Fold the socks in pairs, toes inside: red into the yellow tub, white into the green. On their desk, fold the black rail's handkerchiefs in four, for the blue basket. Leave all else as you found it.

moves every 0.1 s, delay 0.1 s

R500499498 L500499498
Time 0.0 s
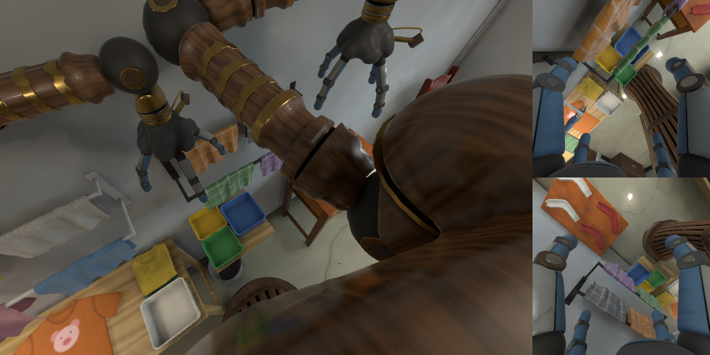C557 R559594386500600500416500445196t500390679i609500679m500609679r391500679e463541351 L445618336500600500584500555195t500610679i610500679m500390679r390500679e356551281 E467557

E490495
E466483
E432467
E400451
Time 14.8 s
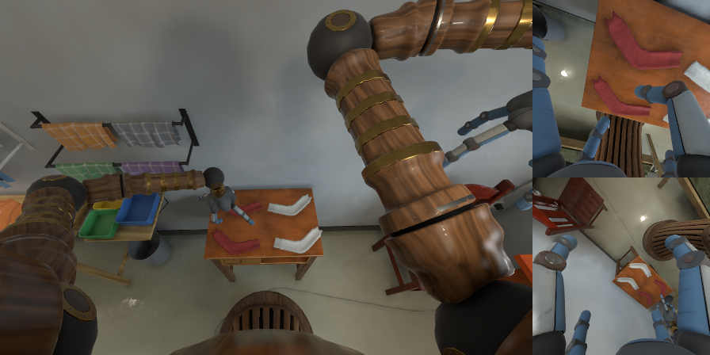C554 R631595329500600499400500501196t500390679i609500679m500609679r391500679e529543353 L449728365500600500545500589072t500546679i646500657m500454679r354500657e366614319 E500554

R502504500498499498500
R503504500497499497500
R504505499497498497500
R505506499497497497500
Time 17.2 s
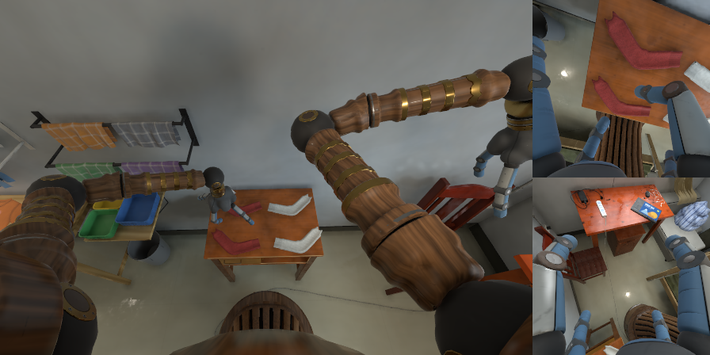C554 R665608322556573462422532446196t500390679i609500679m500609679r391500679e526593350 L449728365500600500545500589072t500546679i646500657m500454679r354500657e366614319 E500554

R517502501488490491500
R517501502487490491500
R518500502486490491500
R518501503486490491500 L499501500
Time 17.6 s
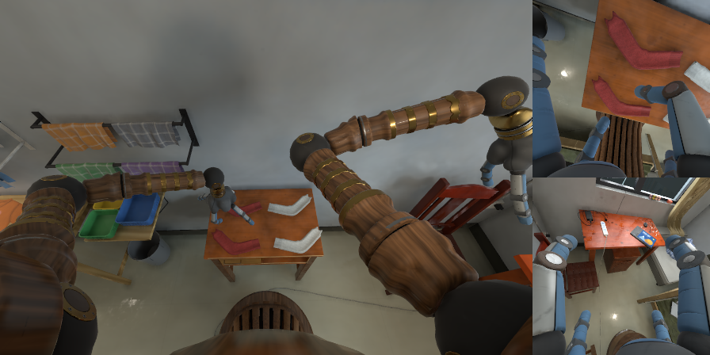C554 R674609322570558458435528430196t500390679i609500679m500609679r391500679e527607346 L449729365500600500545500589072t500546679i646500657m500454679r354500657e366614319 E500554

R517501504486490491500e509537484
R515500506485490491500e510538482
R515500506485490491500e510536481
R514500507485490491500
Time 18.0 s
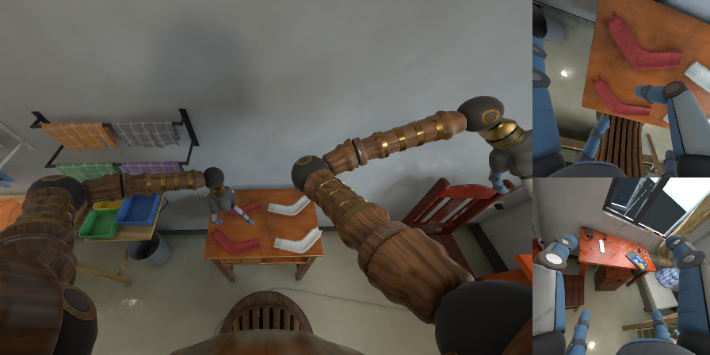C554 R683608324582539459449518416196t500390679i609500679m500609679r391500679e529622339 L449728365500600500545500589072t500546679i646500657m500454679r354500657e366614319 E500555

R514500508484490491500
R513500509483490491500
R512501509483490491500
R511501510484489492500
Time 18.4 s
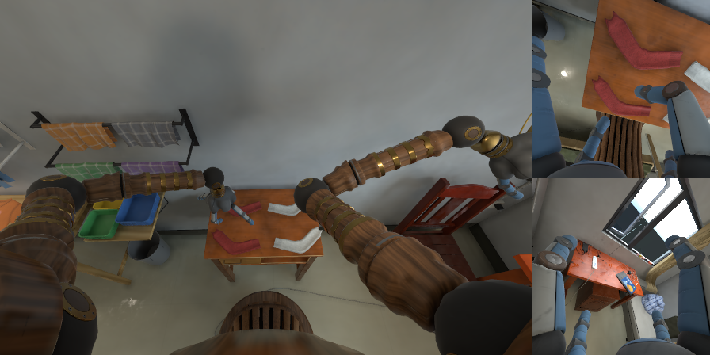C554 R690607327592518464464502407196t500390679i609500679m500609679r391500679e532636329 L449728365500600500545500589072t500546679i646500657m500454679r354500657e366614319 E500555

R510501511483489492500
R509501512483490491500
R508503512483490491500e517530469
R507504512483490491500
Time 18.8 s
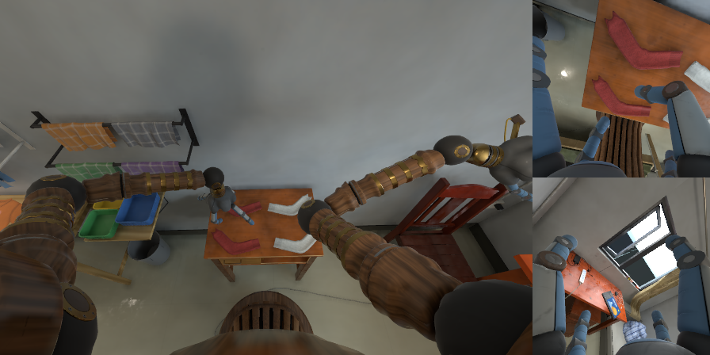C554 R695607332597499477477481405196t500390679i609500679m500609679r391500679e535648318 L449728365500600500545500589072t500546679i646500657m500454679r354500657e366614319 E500554

R506504513482491491500
R505505513482491491500
R504507513483490491500
R503508512483490491500
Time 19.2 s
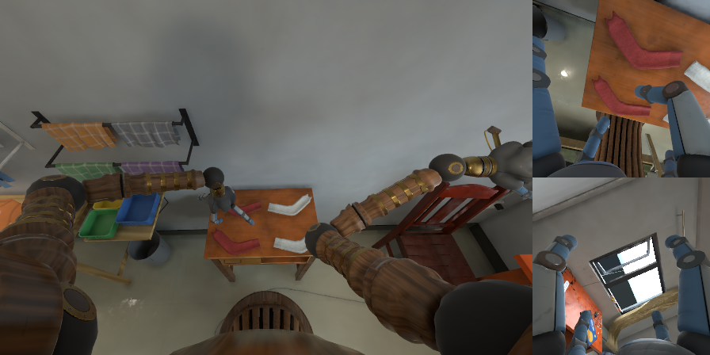C554 R699608338598482493486458411196t500390679i609500679m500609679r391500679e541660303 L449728365500600500545500589072t500546679i646500657m500454679r354500657e366614320 E500555

R502508512482491491500
R501509512482491491500
R500511511483491491500
R499512510483491491500
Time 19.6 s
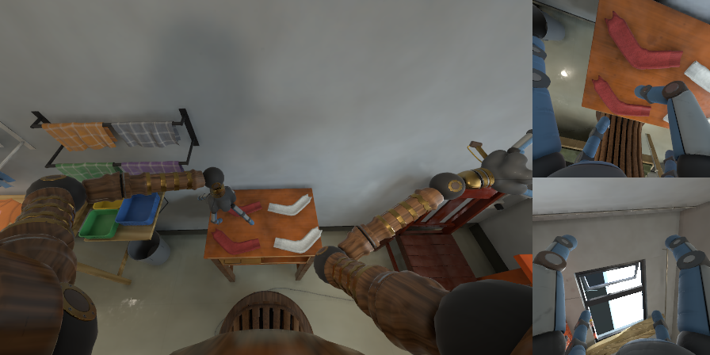C554 R700611344594470513490437423196t500390679i609500679m500609679r391500679e547668288 L449728365500600500545500589072t500546679i646500657m500454679r354500657e366614320 E500555

R498512510483492492500
R498513509483492492500
R498516507484491492500
R499519504485491492500
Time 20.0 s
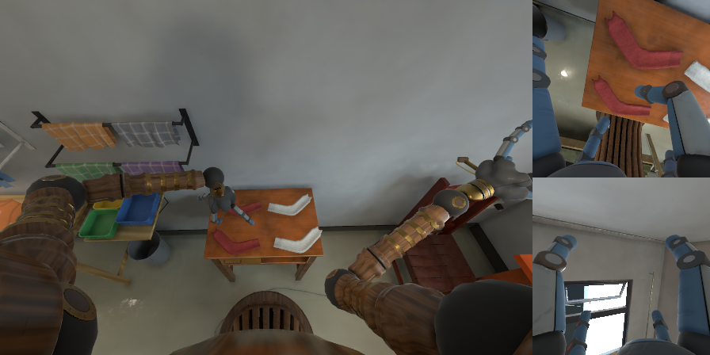C554 R700616349587464533490420441196t500390679i609500679m500609679r391500679e555674272 L449728365500600500545500589072t500546679i646500657m500454679r354500657e366614320 E500555

R500521502486491493500
R501522500488491495500
R501523497488492496500
R501524496488492496500
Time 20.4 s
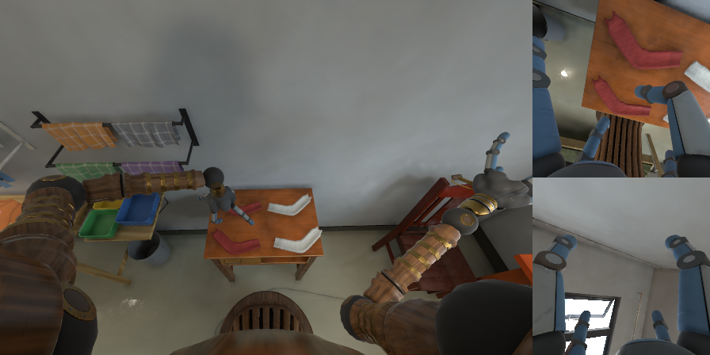C554 R701624350578465551488411457196t500390679i609500679m500609679r391500679e563676255 L449728365500600500545500589072t500546679i646500657m500454679r354500657e366614320 E500555

R501523494488492496500e512499477
R501522492489492496500e513498475
R500522490489492496500e513497474
R500521488489493497500
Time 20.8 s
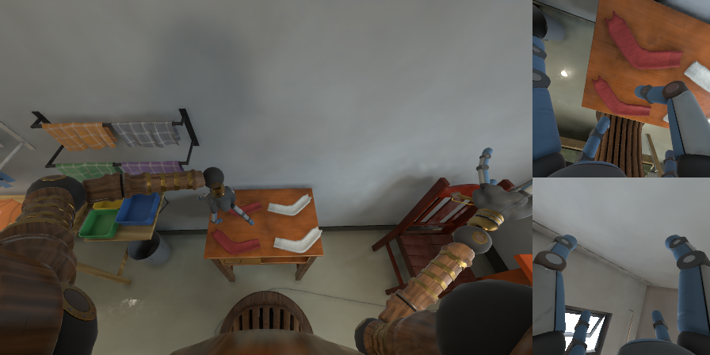C554 R702634348569470566487405471196t500390679i609500679m500609679r391500679e570676242 L449728365500600500545500589072t500546679i646500657m500454679r354500657e366614320 E500554

R500520488489493497500
R500519488490493497500
R501519487490493497500e514493476
R501518486490493498500e517491472
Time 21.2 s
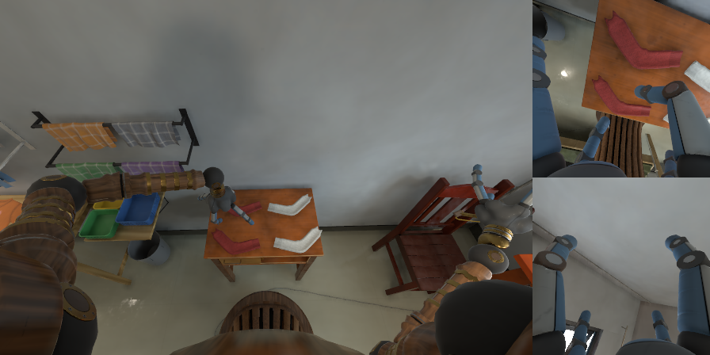C554 R703644343561479576484402485196t500390679i609500679m500609679r391500679e575674230 L449728365500600500545500589072t500546679i646500657m500454679r354500657e366614320 E500555

R501516485491494498500e516491474
R500515485491494498500e515491476
R500514485491494498500e515490477
R501513484492494498500e515490478
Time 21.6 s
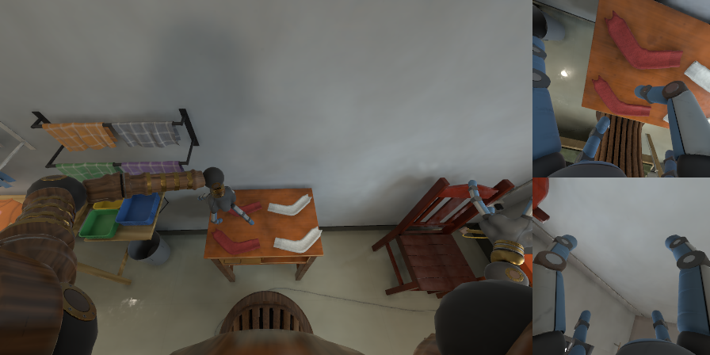C554 R703651337553488584482402497196t500390679i609500679m500609679r391500679e581670218 L449728365500600500545500589072t500546679i646500657m500454679r354500657e366614320 E500555

R501512484492495498500e514490480
R500511484493495498500e513489481
R500510485493495499500e513489482
R501509485493496499500e512490484
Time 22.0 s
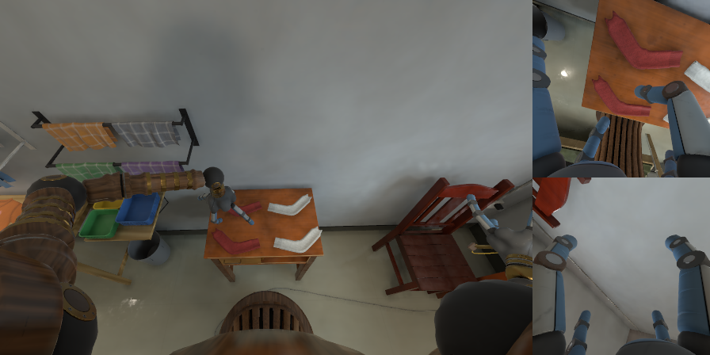C554 R704657329546496589479402507196t500390679i609500679m500609679r391500679e585666208 L449728365500600500545500589072t500546679i646500657m500454679r354500657e366614320 E500555

R500508486494496499500e512490485
R500508486494496499500
R500507486494496499500
R500506487495497499500
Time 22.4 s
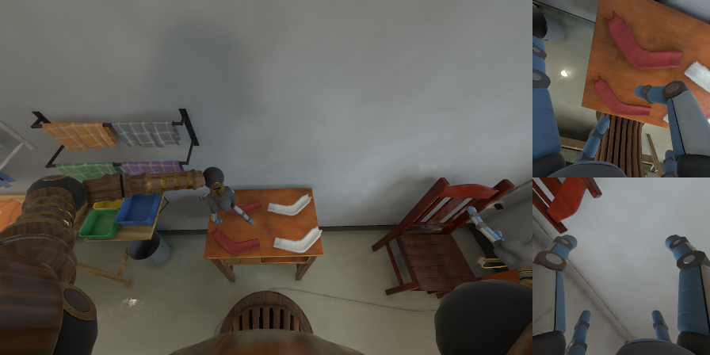C554 R705661322540504592477404515196t500390679i609500679m500609679r391500679e589661200 L449728366500600500545500589072t500546679i646500657m500454679r354500657e366614320 E500554

R500505488495497499500
R500504489496497499500e511490489
R500503490496497500500e510490489
R500503491496498500500e508492492
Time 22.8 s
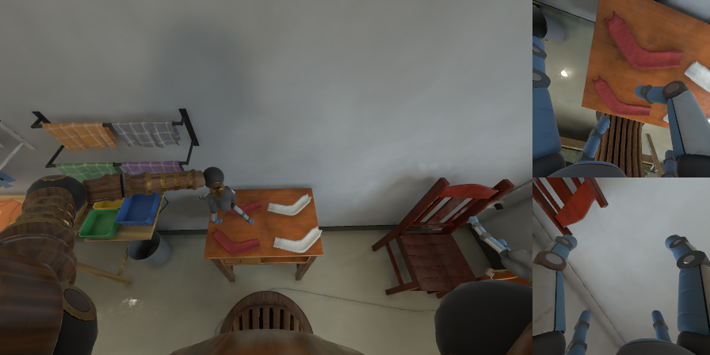C554 R705664316536510593475405520196t500390679i609500679m500609679r391500679e591658195 L449728366500600500545500589072t500546679i646500657m500454679r354500657e366614320 E500554

R499503492497498499500e507494494
R499503494497498499500e506495496
R499502495e506495497
R499501496498499500500e505496497
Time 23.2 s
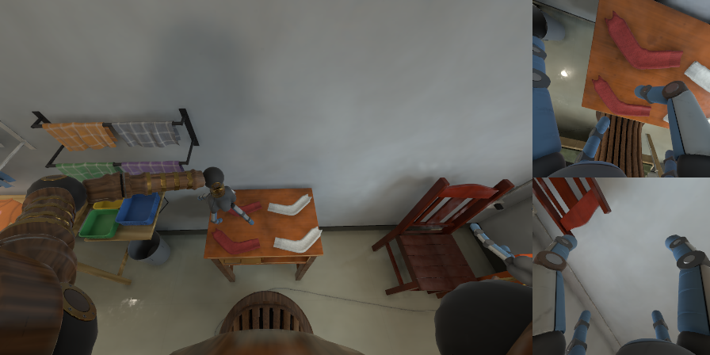C554 R705665312533515593474407524196t500390679i609500679m500609679r391500679e593655191 L449728366500600500545500589072t500546679i646500657m500454679r354500657e366614320 E500555

R499501497e505497499
R499500498499499500500e505498500
hold
hold
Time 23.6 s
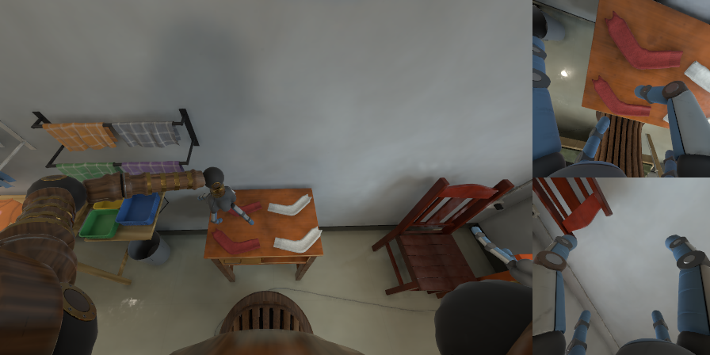C554 R705666310532516593474407525196t500390679i609500679m500609679r391500679e594653190 L449728366500600500545500589072t500546679i646500657m500454679r354500657e366614320 E500554

R498500501
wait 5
R497500502
hold
R498500502
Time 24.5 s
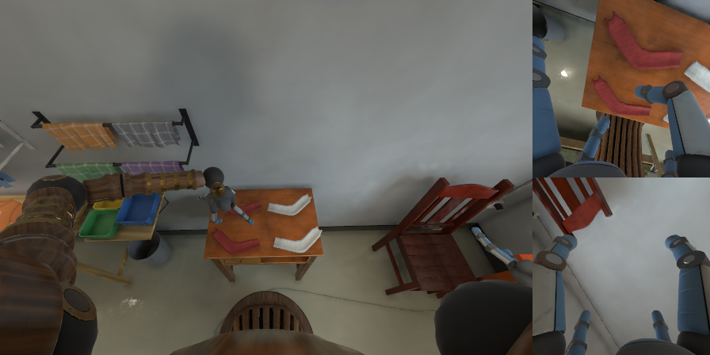C554 R705666310532516593474407525196t500390679i609500679m500609679r391500679e594653189 L449728366500600500545500589072t500546679i646500657m500454679r354500657e366614320 E500554

hold
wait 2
R497501501
R495503502499499500500
R493506504
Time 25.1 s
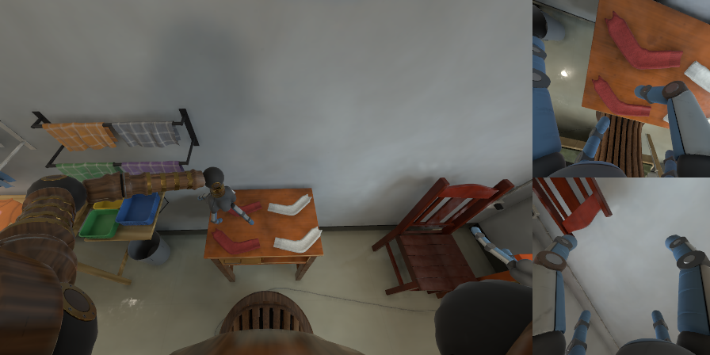C554 R705666311532516593474407525196t500390679i609500679m500609679r391500679e593653189 L449728366500600500545500589072t500546679i646500657m500454679r354500657e366614320 E500554

R491510505499499501500
R487514506498498501500
R484516506498497501500
R481518508498497502500
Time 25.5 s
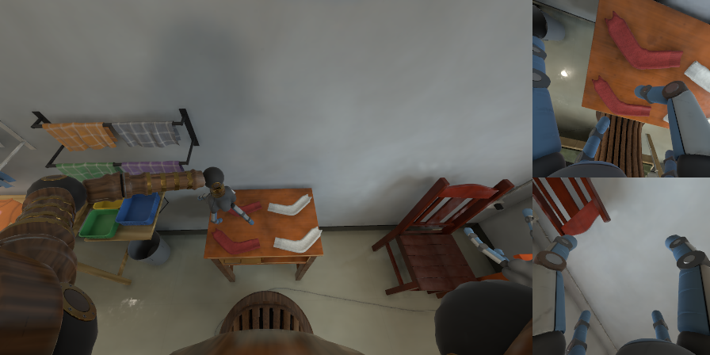C554 R701670312529519594474407526196t500390679i609500679m500609679r391500679e592654190 L449728366500600500545500589072t500546679i646500657m500454679r354500657e366614320 E500554

R478521510498496503500
R475523511498496502500e493508508
R471526512497495502500e490509509
R468527514497494503500e491508508
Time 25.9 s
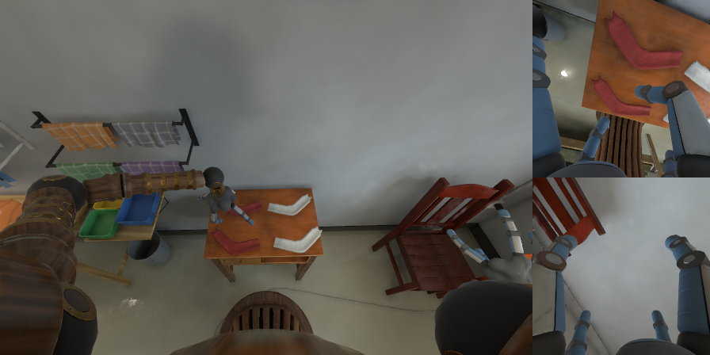C554 R692679316524521595475407527196t500390679i609500679m500609679r391500679e588657192 L449728366500600500545500589072t500546679i646500657m500454679r354500657e366614321 E500554

R465528515497494503500e491507508
R462529517497493503500e490508509
R458528518497492503500e490508511
R455528520497492503500e489509512
